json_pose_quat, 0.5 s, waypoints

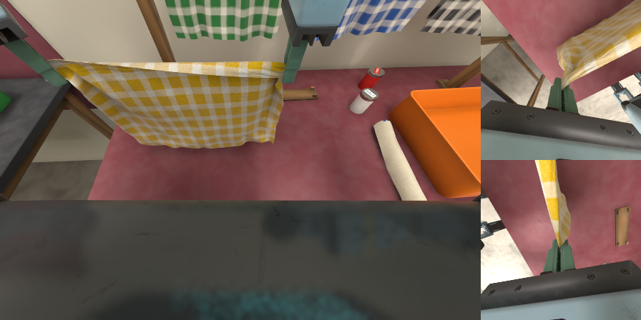R 450 -86 1090, 0 0 -100, 100 1 0, 3. L 441 330 1090, 0 0 -100, -70 -71 0, 2. Base. Head 0 63. Camera 182 0 1275, 45 0 -89, 0 -100 0
{"right": {"position": [0.450, -0.086, 1.090], "rotation": [0.000, 0.702, 0.712, -0.003], "gripper": 0.003}, "left": {"position": [0.441, 0.330, 1.090], "rotation": [0.001, -0.925, 0.379, -0.001], "gripper": 0.002}, "base": [0.000, 0.000, 0.000], "head": [0.001, 1.101]}

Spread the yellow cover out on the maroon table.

{"right": {"rotation": [0.000, 0.702, 0.712, -0.004]}, "left": {"gripper": 0.003}}
